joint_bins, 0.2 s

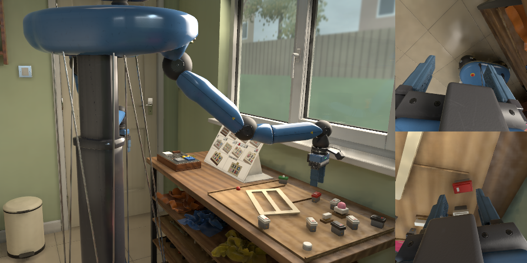R joints 65 43 54 0 -97 -134, 328 -753 99, 0 1 -100, 93 -37 0, 55. L joints 16 20 87 0 -108 -16, 535 350 77, 0 0 -100, 0 -100 0, 94. Torso joints 681. Base. Camera -1073 -730 548, 92 34 -18, 35 -94 2

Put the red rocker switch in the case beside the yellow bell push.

129 131 122 128 131 127 149 128 128 128 128 128 128 255 128 128 128 128
